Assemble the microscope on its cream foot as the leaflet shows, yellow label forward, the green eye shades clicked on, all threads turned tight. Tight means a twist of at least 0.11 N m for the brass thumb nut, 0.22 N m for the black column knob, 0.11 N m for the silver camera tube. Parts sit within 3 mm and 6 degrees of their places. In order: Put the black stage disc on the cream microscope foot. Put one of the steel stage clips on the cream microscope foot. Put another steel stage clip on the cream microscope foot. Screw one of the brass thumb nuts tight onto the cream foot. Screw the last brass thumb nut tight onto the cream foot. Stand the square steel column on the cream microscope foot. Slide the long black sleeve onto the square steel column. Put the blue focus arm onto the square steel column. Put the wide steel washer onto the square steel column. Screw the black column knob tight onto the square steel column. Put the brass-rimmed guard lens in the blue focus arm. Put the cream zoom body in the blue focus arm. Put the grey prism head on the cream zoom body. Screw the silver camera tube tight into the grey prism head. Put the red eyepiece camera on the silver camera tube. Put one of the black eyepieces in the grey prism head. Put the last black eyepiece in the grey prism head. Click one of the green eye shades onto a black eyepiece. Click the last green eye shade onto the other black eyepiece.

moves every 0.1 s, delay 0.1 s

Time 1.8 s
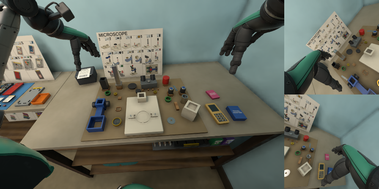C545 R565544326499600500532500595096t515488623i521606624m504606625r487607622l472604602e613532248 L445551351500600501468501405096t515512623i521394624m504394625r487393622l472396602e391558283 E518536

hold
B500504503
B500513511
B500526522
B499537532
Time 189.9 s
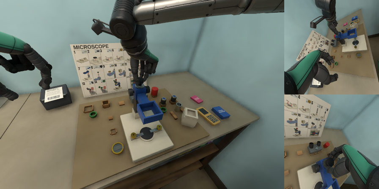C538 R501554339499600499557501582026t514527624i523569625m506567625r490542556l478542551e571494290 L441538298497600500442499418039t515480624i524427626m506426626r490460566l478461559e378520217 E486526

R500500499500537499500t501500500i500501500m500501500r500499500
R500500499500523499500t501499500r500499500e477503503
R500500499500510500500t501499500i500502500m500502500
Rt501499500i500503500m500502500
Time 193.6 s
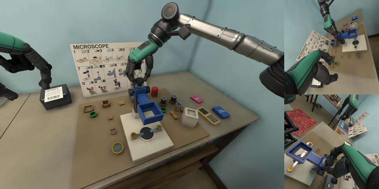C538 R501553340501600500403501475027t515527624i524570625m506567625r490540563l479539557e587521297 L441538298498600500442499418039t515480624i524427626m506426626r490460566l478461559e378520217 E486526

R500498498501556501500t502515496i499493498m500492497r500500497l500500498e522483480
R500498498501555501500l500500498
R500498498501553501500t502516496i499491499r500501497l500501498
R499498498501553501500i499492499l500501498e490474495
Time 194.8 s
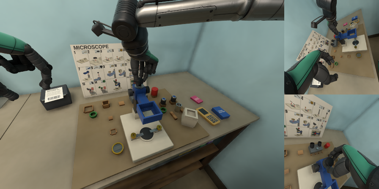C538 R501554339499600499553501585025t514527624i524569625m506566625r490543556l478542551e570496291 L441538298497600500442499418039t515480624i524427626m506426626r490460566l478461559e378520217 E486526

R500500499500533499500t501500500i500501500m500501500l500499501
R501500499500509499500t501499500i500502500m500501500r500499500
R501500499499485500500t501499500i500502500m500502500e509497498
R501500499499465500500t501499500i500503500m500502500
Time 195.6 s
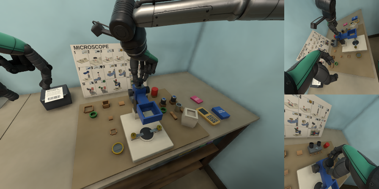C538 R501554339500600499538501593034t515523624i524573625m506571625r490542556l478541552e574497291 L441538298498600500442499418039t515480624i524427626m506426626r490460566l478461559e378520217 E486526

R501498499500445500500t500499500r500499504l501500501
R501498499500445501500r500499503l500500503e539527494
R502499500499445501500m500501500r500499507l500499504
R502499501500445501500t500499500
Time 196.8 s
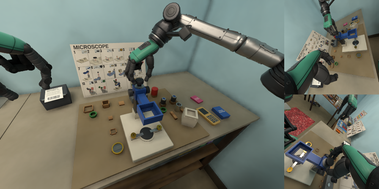C538 R501553340500600501409500459035t515522624i524572626m506572625r490540565l478539558e583524299 L441538298497600500442499418039t515480624i524427626m506426626r490460566l478461559e378520217 E486526

R499499498499465499500
R500500498499480499500t500504500m500495500
Rt500501500m500501500
R501500499500499499500t501505499i499497499m500498499
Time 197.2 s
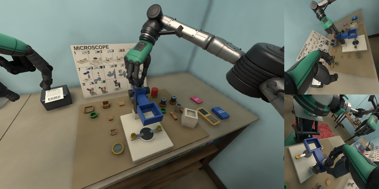C537 R501554340499600500442499419029t515526624i524572626m506568625r490540566l478539559e568525304 L441538298497600500442499418039t515480624i524427626m506426626r490460566l478461559e378520217 E486526

Rt501510498i499494499m500495498r500500497l501501498
Rt501512497i499493499m500493498
R501500499501501500500t501510497m500494498r500500497l501501497
R501500499501502500500r500500497
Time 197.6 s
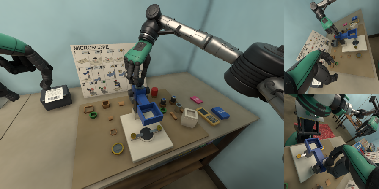C537 R501554340500600500443500418026t515527624i524570625m506568625r490540564l479540558e567525304 L441538298497600500442499418039t515480624i524427626m506426626r490460566l478461559e378520217 E486526

R501500499500510500500t500510497r500500497l500500498
R501500499500520500500r500500497l500500498
R502499499501534500500t501511497r500500497l500500498e535499491
R503499499501546500500t502513497m500494498l500501498
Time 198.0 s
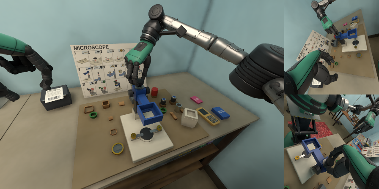C537 R501554340500600500431500427026t514527624i524570625m506567625r490540560l479540555e572525303 L441538298498600500442499418039t515480624i524427626m506426626r490460566l478461559e378520217 E486526

R503499499501553501500t503515496i499493498m500493497r500501498l500501498e548495480
R503498499501555501500t503516496r500501498l500501498
R502498499501556501500e533487478
R501498499501556501500t502515496r499501499l500501499
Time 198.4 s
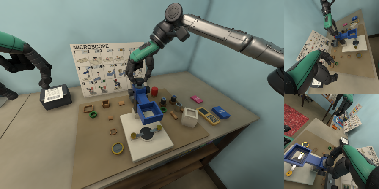C538 R501554340501600500400501491026t514528624i524570625m506567625r490541558l478541552e590522296 L441538298498600500442499418039t515480624i524427626m506426626r490460566l478461559e378520217 E486526

R500498498501555501500
R500498498501553501500e504479489
R500498498501553501500m500492498r500502499
R499498498501554500500
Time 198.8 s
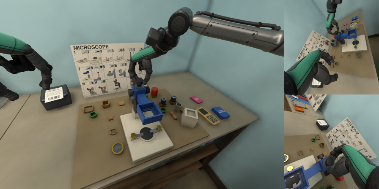C538 R501554339500600499424501564026t514528624i524570625m506567625r490542557l478542551e597515289 L441538298497600500442499418039t515480624i524427626m506426626r490460566l478461559e378520217 E486526

R499499498501555500500e469471505
R499499498500555500500
R499499498500556499500e452475509
R499500499500556499500
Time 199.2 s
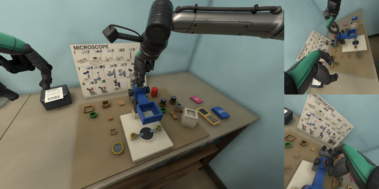C538 R501555339499600499492501600026t514528624i524570625m506567625r490543556l478542551e587505290 L441538298497600500442499418039t515480624i524427626m506426626r490460566l478461559e378520217 E486526

R499500499500555499500e445486508
R499500499500555499500t502514496m500493497
R500500499500548499500t501507499i500497500m500497499e452493503
R500500499500536499500t501500500i500501500m500501500e463493499
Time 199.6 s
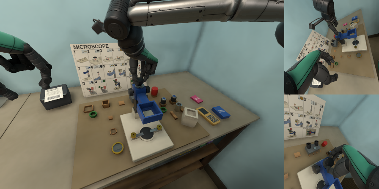C538 R501554339499600499558501582026t514527624i524569625m506567625r490543556l478542551e566498293 L442538298497600500442499418039t515480624i524427626m506426626r490460566l478461559e378520217 E486526

R500500499500514499500t501500500i500502500
R501500499499490500500t501499500i500503500m500502500
R501500499499469500500t501499500i500503500m500503500e525498496
R502500499499454500500t501499500
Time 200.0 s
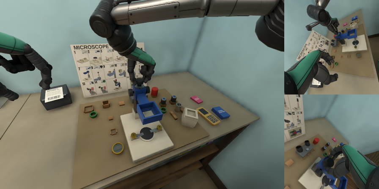C538 R501555339500600500584500555029t513525624i524570625m506568625r490543556l478542551e560496293 L442538298498600500442499418039t515480624i524427626m506426626r490460566l478461559e378520217 E486526

R502500498499447500500i500499500
R501499498500445500500
R501499499500445500500
R501499500500444500500t500499500m500501500r500500503l500500502
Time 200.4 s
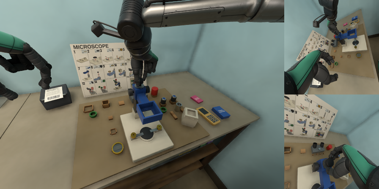C538 R501554339500600499523501597033t514523624i524571625m506571625r490543556l478542551e578499290 L441538298498600500442499418039t515480624i524427626m506426626r490460566l478461559e378520217 E486526

R502499500500444500500t501499500r500498506l501498505e540527494
R502499500500445501500i500501500r500496505l501497504
R501499500500446501500t501499500r500498505l501498504
R501500500499447500500t500499500r500499503
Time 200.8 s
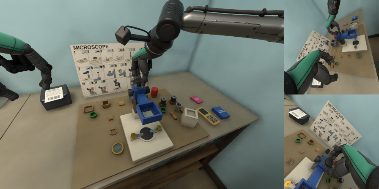C538 R501554339501600500454500589034t515523624i524571625m506572625r490542560l478541555e595510288 L441538298498600500442499418039t515480624i524427626m506426626r490460566l478461559e378520217 E486526

R500500500499446500500
R499500499499445501500i499499500r500500501l500500501
R499501499499445501500i499498500l500500501
R499500499499444501500e467512522
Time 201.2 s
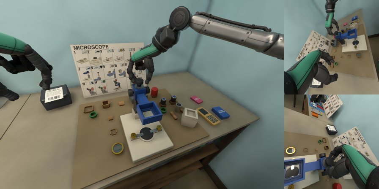C538 R502554340501600501402501522036t515522624i524573625m506572625r490540564l479539558e595520292 L441538298497600500442499418039t515480624i524427626m506426626r490460566l478461559e378520217 E486526

R499501498498444500500
R498500498499445500500t500501500i500499500r500500502l500500502
R498500498499452500500t500505500m500495500e451504517
R499500498499462500500
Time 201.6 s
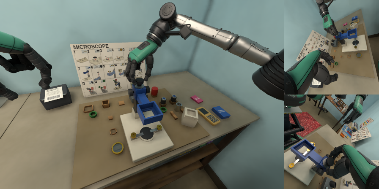C538 R501553340500600501416500445035t515522624i523573626m506572625r490540565l479539559e579524301 L442538298497600500442499418039t515480624i524427626m506426626r490460566l478461559e378520217 E486526

R500500498499477499500t500505500i501500500m500495500
R501500498500492499500t500504500m500501500
R501500498500506499500t500501500i500499500m500499500
R502500498500517500500t500507498i499495499m500495498r500500498l501500498e517499496
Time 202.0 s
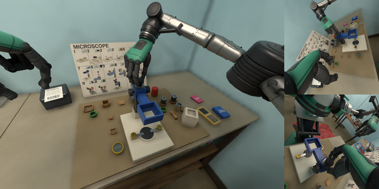C538 R501553339499600500442500419029t515527625i524572626m506568626r490540566l478539560e569524304 L442537298497600500442499418039t515480624i524427626m506426626r490460566l478461559e378520217 E486526

R502500499501531500500t501513496i499492498m500491497r500500497
R502499499501545500500t503516495i499492498m500490496r500500497l501500497e543496486
R502499500501553500500m500491497r500500497
R503498500501556501500t503516496m500491497r500500497l501500497
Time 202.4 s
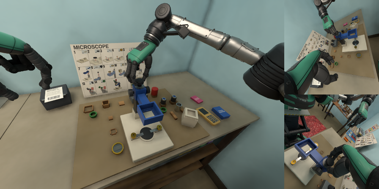C538 R501554340501600501414501449026t514528624i524570625m506568625r490540564l479539558e580523301 L441538298498600500442499418039t515480624i524427626m506426626r490460566l478461559e378520217 E486526

R502498499501556502500i499492499r500500497e537489477 Le500500501
R501498498501556502500r500500497l500500498
R501498498501555501500r500501497l500500498
R500498498501554501500e506480488
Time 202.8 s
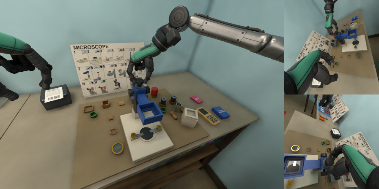C538 R501554340501600500404501527026t515528624i524570625m506567625r490540560l479539555e596519292 L441538298498600500442499418039t515480624i524427626m506426626r490460566l478461559e378520217 E486526

R500498498501553501500r500501498l500501498
R499498498501554500500e482472499
R498499498501555500500
R498499498501555500500r499501499l500501499e461471507
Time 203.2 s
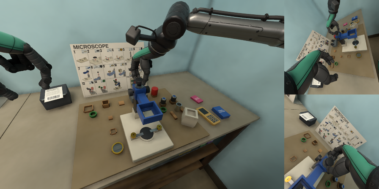C538 R501554339500600499450501587025t515528624i524570625m506567625r490541557l479540552e594510288 L441538298497600500442499418039t515480624i524427626m506426626r490460566l478461559e378520217 E486526

R499499498500555500500
R499500499500555499500e448479509
R499500499500555499500t503516495r500502499l500501499
R499500499500555499500e445492508
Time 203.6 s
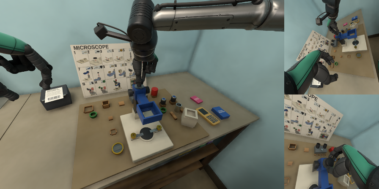C538 R501555339499600499518501598025t514528624i524570625m506567625r490542557l478541551e578500292 L441538298497600500442499418039t515480624i524427626m506426626r490460566l478461559e378520217 E486526

R499500499500550499500t502509498i499497499m500496499r500501500
R499500499500539499500t500501500i500501500m500501500r500499500l500499501e460495501
R500500499500525499500t500499500m500501500e472493497
Rt501499500i500502500m500502500r500499500
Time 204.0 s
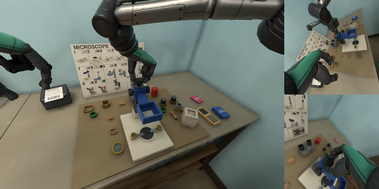C538 R501555339499600499580501560026t514527624i524570625m506567625r490543556l478542551e559497293 L441538298497600500442499418039t515480624i524427626m506426626r490460566l478461559e378520217 E486526

R501500499t502499500i500503500m500502500
Rt501498500i500503500m500503500
Rt501498500i500501500
R500499499500494500500i500499500
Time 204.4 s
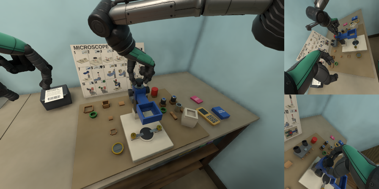C538 R501555339500600499588500548033t514524625i524573625m506570625r490542556l478541552e556496293 L441538298497600500442499418039t515480624i524427626m506426626r490460566l478461559e378520217 E486526

R500499499500484500500
R501500499500470500500t501499500r500499502l501500501
R501500499500456500500r500499504l500500503e537499495
R501499499499448500500l501499503
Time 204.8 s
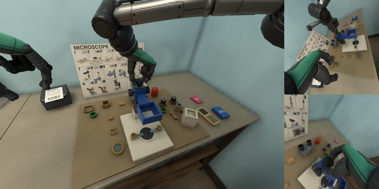C538 R501555339500600499575500567034t514522624i524572625m506571625r490541557l478541552e562495292 L441538298498600500442499418039t515480624i524427626m506426626r490460566l478461559e378520217 E486526

R502498499500446500500r500499506l501497504e550510493
R502499499500445501500l501498503
R501499499500445501500m500501500r500500504l501499503e549524493
R501499500500445501500r500500502
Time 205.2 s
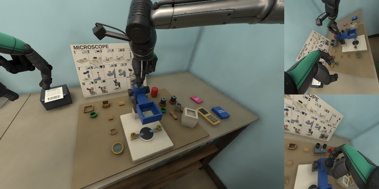C538 R501554339500600499506501600035t515522624i524572625m506571625r490540563l479538557e582499289 L441538298498600500442499418039t515480624i524427626m506426626r490460566l478461559e378520217 E486526

R502499500500445500500r500500502
R502499501500446501500l500501501e524527499
R501499500500447501500
R500499500499447501500e502530512
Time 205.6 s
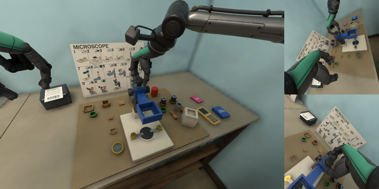C538 R501554339501600500433501574035t515522624i524573625m506572625r490540566l479539559e596510287 L441538298497600500442499418039t515480624i524427626m506426626r490460566l478461559e378520217 E486526

R500501500499446500500l500500501
R499501500499445500500
R499501499499445500500i499498500
R498501498498444500500e459511523
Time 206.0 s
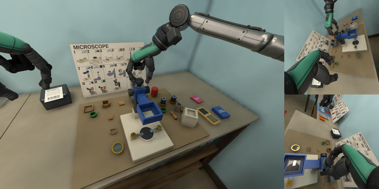C538 R502553340501600501400501506036t515522624i524573626m506572625r490540566l479539560e593520293 L441538298497600500442499418039t515480624i524427626m506426626r490460566l478461559e378520217 E486526

R498501498498444500500
R498500498499450500500t500505500i500499500m500495500e449501518
R499500498499460500500
R500500498499474499500t500505500m500495500
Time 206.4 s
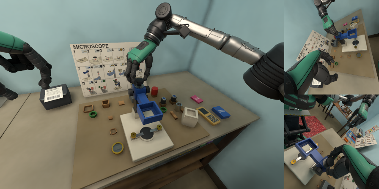C538 R501554340500600501425500434034t515523624i523572626m506571625r490540566l479539560e576524302 L442538298497600500442499418039t515480624i524427626m506426626r490460566l478461559e378520217 E486526

Rt500505500m500500499
R501500498500503499500t500505499i500497499m500498499r500500499l500500499
R502500498501515500500t501510497i500494499m500495498r500500497l500500498
R502499499501528500500t501515495i500492498m500491497l501500497
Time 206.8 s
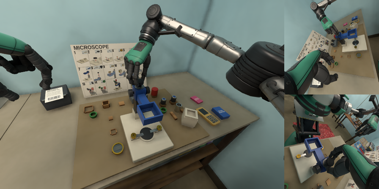C538 R501554340500600500440500420029t515527625i523571625m506569625r490540566l479539560e569524304 L441538298498600500442499418039t515480624i524427626m506426626r490460566l478461559e378520217 E486526

R502499499501542500500t502516495i499492498r500500497e540497488
R502499499501552501500m499490497r500500497l501501497
R503498499501556501500t503516496r500500497e546492478
R503498499500556501500r500500497l500500498
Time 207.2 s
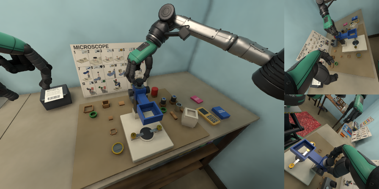C538 R501554340501600501411501454026t514528624i524570625m506568625r490540563l479539557e585523299 L441538298498600500442499418039t515480624i524427626m506426626r490460566l478461559e378520217 E486526

R502498499501556501500r500500497l500500498
R501498499501555501500e519481481
R500498498501554501500i499491499m500492498r500501498l500501498
R500498498501554501500
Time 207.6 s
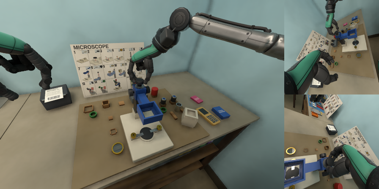C538 R502554339501600500409501541026t515528624i524570625m505567625r490540559l479540553e597517290 L441538298498600500442499418039t515480624i524427626m506426626r490460566l478461559e378520217 E486526

R499498498501554501500
R499499498501554500500r499501499l500501499e472471503
R499499498501555499500
R499499499500555499500e454473508
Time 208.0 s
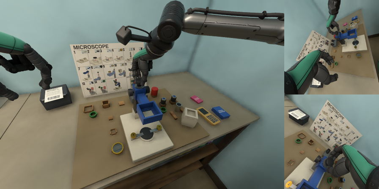C538 R501554339499600499464501593026t515528624i524570626m505567625r490541557l478541552e592507289 L441538298497600500442499418039t515480624i524427626m506426626r490460566l478461559e378520217 E486526

R499500499500555499500r500501499
R499500499500556499500e446483508
R499500499500556499500
R500500499500551499500t501510498i499496499m500496499
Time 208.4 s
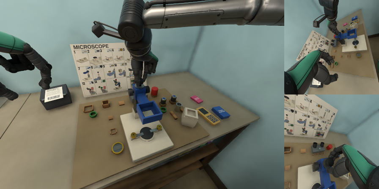C538 R501555339499600499533501594026t515527624i524569626m505567625r490542556l478542551e573498292 L442538298497600500442499418039t515480624i524427626m506426626r490460566l478461559e378520217 E486526

R500500499500541499500t501502500i500499500m500499500e460497502
R500500499500524499500t501500500i500501500m500501500e473492496
R501499499500499500500t501499500i500502500m500502500
R501499499500477500500t501499500i500503500m500502500
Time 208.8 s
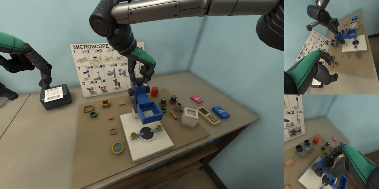C538 R501555339500600499585500552028t514525625i524570626m505567626r490542556l478542551e558495292 L442538298497600500442499418039t515480624i524427626m506426626r490460566l478461559e378520217 E486526

R502500499499459500500t501498500i500503500m500503500
R502500499499449500500t500498499
R501499499500446500500
R501499499500445500500t500498500i500499500m500501500r500499502l500499501e550517494
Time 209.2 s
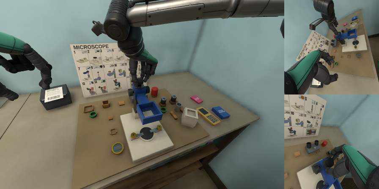C538 R501555339500600499549501587034t515523625i524573626m505571626r490542556l478542551e570496291 L441538298498600500442499418039t515480624i524427626m506426626r490460566l478461559e378520217 E486526

R501499499500445500500t500499500r500499504l500499503
R501498500500445501500m501501500l500499503e544526493
R502498500500445501500r500499506l501499505
R502499500500445501500
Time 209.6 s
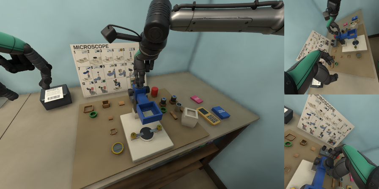C538 R501554339501600499472501596035t515522624i524572626m506572626r490541560l478540554e590504288 L441538298498600500442499418039t515480624i524427626m506426626r490460566l478461559e378520217 E486526

R501500500500446501500r500500504l500500503
R500500501500447501500r500500502l500500502
R500500500499447501500
R500500499499447500500i499498499
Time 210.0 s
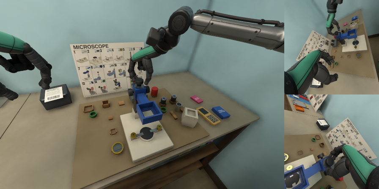C538 R501554339501600501417501556036t515522624i524573626m506572626r490540565l478540558e597516289 L441538298497600500442499418039t515480624i524427626m506426626r490460566l478461559e378520217 E486526

R499500499499446500500e473513520
R498500499499445500500
R498500498498444500500
R499501498498447500500t500503500i501500500m500496500r500500501l500499501e448504520
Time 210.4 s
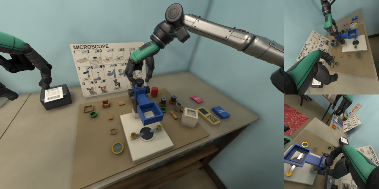C538 R501554340501600501404501472036t515522624i523573625m506572626r490540565l478540559e587522297 L441538298497600500442499418039t515480624i524427626m506426626r490460566l478461559e378520217 E486526

R499501498499457500500t500504500m500494499
R500500498500470500500t500504500i500501500
R501500498500484500500t500504500m500500499
Rt500504500m500501500
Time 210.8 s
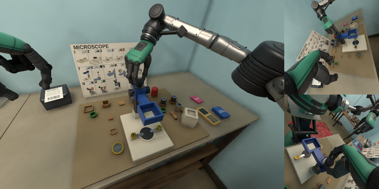C538 R501554339499600500439500421030t515525624i524573625m506568625r490540566l478539560e570524303 L442538298497600500442499418039t515480624i524427626m506426626r490460566l478461559e378520217 E486526

Rt500499500m500499500
Rt501505499i500497500m500495499r500500499l501501499
Rt501510497i500494499m500492498r500500497l501501497
R500500499500501499500t501513497
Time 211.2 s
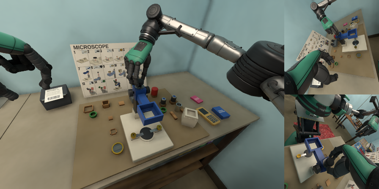C538 R501554339499600500443499418029t515526624i523573625m506569625r490540566l478539560e568524304 L441538298497600500442499418039t515480624i524427626m506426626r490460566l478461559e378520217 E486526

R501499499500504499500t501510497m500494498r500500497l501500497
R501499499500512500500r500500497
R501499499501523500500t501509498r500500497l500500498e524500494
R502499499501538500500t502511498m500493498r500500497l500500498
